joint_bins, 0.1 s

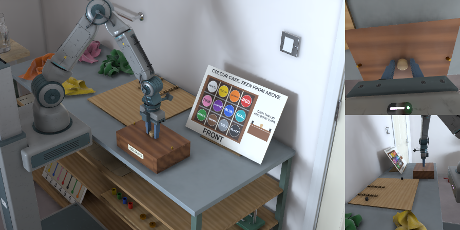R joints 13 34 -36 122 36 35 -76, 368 -283 875, 0 1 -100, 2 -100 -1, 40. Torso joints 522. Base. Camera -776 -1735 2108, 56 64 -53, 76 -65 0

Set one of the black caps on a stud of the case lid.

122 124 124 127 123 133 135 92 128 128 128 128
